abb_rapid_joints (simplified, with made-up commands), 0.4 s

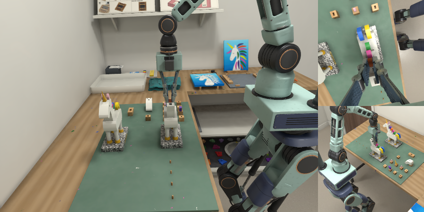R joints -13 15 -13 117 5 48 86, 439 9 203, 0 0 -100, -100 -1 0, 11. Torso joints 378. Base. Camera 453 825 547, 3 -91 -42, -100 -2 -4
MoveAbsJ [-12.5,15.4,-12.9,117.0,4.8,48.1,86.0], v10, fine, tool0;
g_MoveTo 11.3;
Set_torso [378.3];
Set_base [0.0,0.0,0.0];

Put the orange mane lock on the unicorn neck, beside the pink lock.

MoveAbsJ [-12.9,15.6,-13.0,116.9,4.3,48.2,86.7], v10, fine, tool0;
g_MoveTo 24.5;
Set_base [0.0,-0.1,0.0];
